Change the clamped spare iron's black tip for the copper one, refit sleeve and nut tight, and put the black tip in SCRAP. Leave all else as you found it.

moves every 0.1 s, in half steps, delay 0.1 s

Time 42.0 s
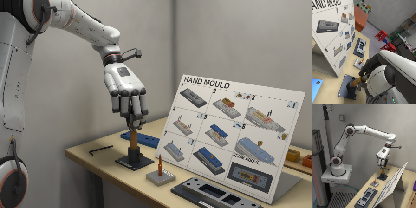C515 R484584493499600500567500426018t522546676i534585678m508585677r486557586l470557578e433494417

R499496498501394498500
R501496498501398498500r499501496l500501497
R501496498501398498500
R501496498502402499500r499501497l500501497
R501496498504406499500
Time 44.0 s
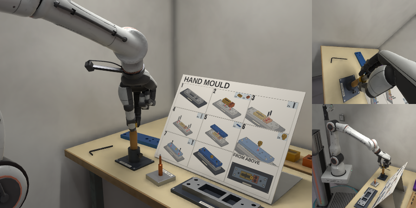C515 R484584492501600500496500600018t521546676i534585678m508586678r485561579l469559572e426487385

R502496501501430502500
R502496501501424502500
R502496501499416502500
R502498501498408501500
R502498501498410501500
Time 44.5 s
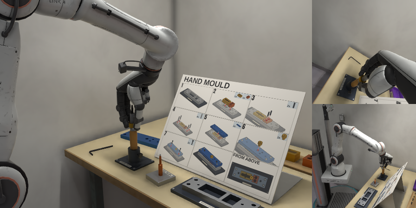C515 R484584492501600501429500570018t521546676i534585678m508585678r485561579l469559572e441491401

R501496502499420502500r500501500
R501496502497438503500t500506498i499497499m500497499
R501498502496458501500t500499500i500501500m500501500r500500499l500500501
R500498500498476501500r500499500l500500501
Rt499498500i500501500m500502500l501500500
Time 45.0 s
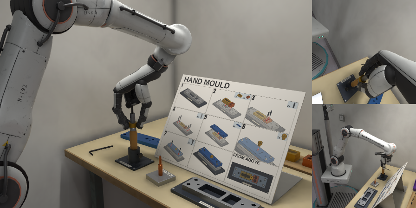C515 R484584493501600501403500526021t521544676i534586678m508586678r486560579l468559573e450497413

Rt499498500i500502500m500502500l501500500
Rt499497500i500503500m500504500
Rt500498500i500503500
R499498498500502500500i500503500m500503500r500499502l500499502
R499498498500514500500m500502500r500496505l501496504
